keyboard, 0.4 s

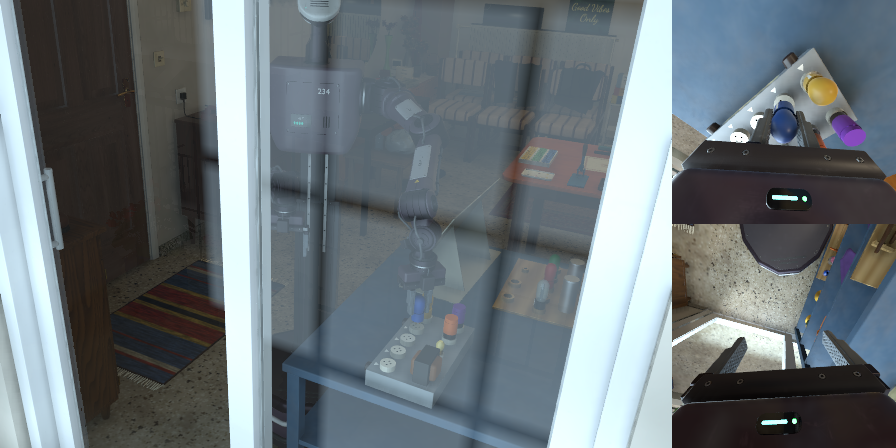R -122 834 1689, 0 100 0, 100 0 -9, 110. L 240 848 1406, 0 100 0, 96 -1 30, 32. Base. Camera 961, 1 40 91, 100 -3 0

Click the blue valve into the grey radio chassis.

L> d1 f12 s2 x32
